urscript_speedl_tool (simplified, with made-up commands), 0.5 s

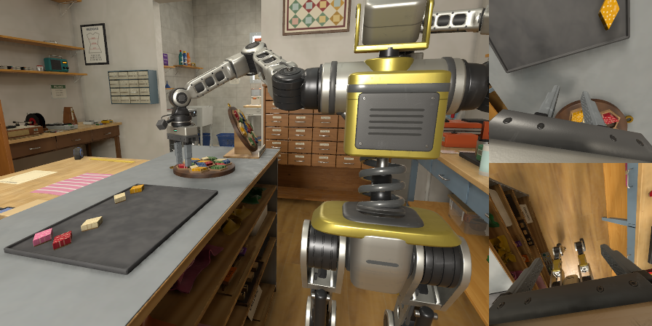R 515 18 1045, 0 100 0, 96 0 -29, 110. L -206 233 990, 0 100 1, -71 0 70, 41. Base. Camera 313, 0 24 97, 100 1 0

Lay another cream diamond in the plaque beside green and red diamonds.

right: speedl(in_tool([0.000, 0.000, 0.000, 0.00, 0.00, 0.00]), a=5)
right: rq_move(0)
left: speedl(in_tool([0.224, -0.082, -0.005, 0.01, 0.01, 0.09]), a=5)
left: rq_move(160)
set_base([0.000, 0.000, 0.000])
